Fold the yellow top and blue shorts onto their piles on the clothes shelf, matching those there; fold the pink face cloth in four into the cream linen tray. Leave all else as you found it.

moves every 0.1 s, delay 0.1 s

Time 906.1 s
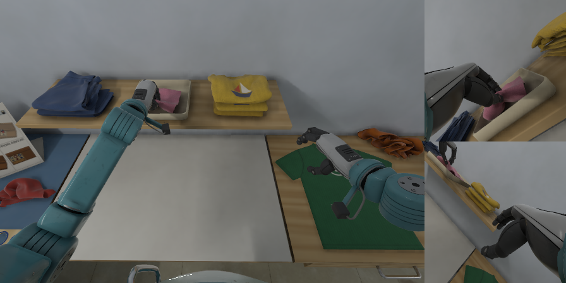C550 R562605327487587548477450583059t515510624i521584625m504584625e634549248 L455600377501578562499562422003t513464625i520447625m505446627e421603269 E500550

hold
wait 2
L500501501
hold
L500502502499500500500
L500503503498500500500
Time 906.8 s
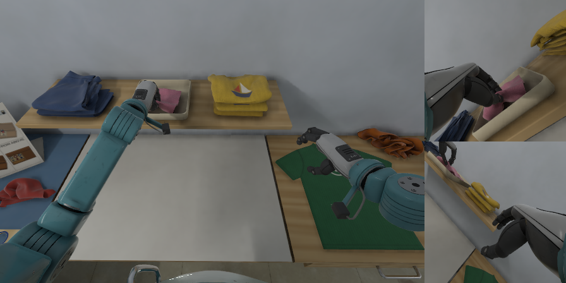C550 R562605327487587548477450583059t515510624i521584625m504584625e634549248 L455601378501579561499561421003t513464625i520447625m505446627e421603269 E500550

L500504503498500500500
L500504503498501500500
L500504504497501500500
L499503504497500500500
L500503504497500500500
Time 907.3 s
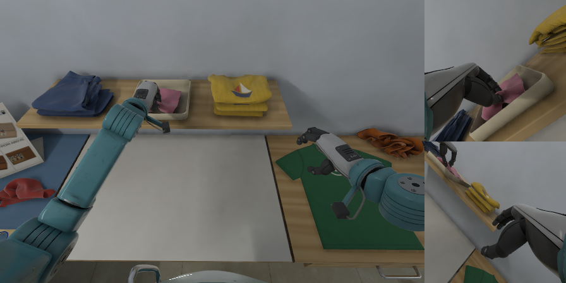C550 R562605327487587548477450583059t515510624i521584625m504584625e634549248 L455603379501582558498558418003t513464625i520447625m505446626e421602271 E500550

L500503504497500500500
L500502504
L500502503498500500500
L500503503497500500500
L500502503497500500500
